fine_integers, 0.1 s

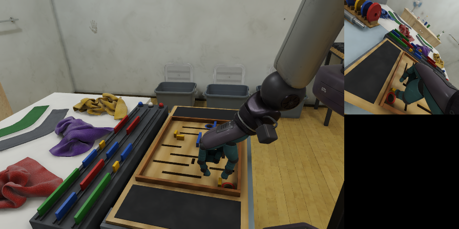R 433 37 106, 1 0 -100, 92 -39 1, 12, tips 15 27 124, 15 67 126, 7 43 72, -9 40 64, -22 40 57. Base. Camera 561 451 481, -7 -89 -45, -99 11 -6
43336,3672,10578,26188,17296,151,1217,1497,2739,12441,1496,6654,12557,654,4259,7173,-944,4007,6368,-2152,4004,5721,0,0,0

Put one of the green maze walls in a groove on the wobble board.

48337,3390,12422,26111,17398,126,1136,1498,2807,12441,1510,6615,12526,654,4359,7373,-944,4007,6568,-2146,4008,5800,-6,-13,1
